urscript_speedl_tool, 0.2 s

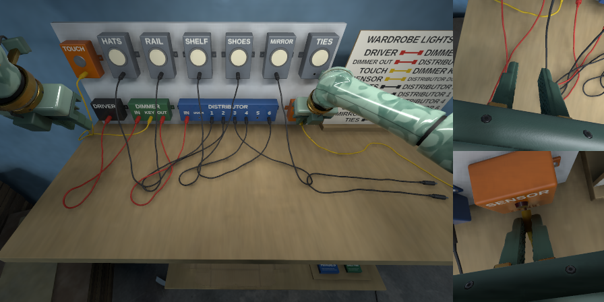R 250 406 550, -1 85 53, 100 2 -1, 10. L -319 267 350, -1 85 52, 100 1 0, 27. Base. Head 0 45. Camera 471, 0 71 71, 100 0 0

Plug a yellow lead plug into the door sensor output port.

speedl(in_tool([0.014, -0.002, 0.010, 0.00, 0.00, 0.00]), a=5) # right
rq_move(255) # right
speedl(in_tool([0.000, 0.000, 0.000, 0.00, 0.00, 0.00]), a=5) # left
rq_move(194) # left
set_base([-0.002, 0.000, 0.00])
set_head([0.00, 0.00])
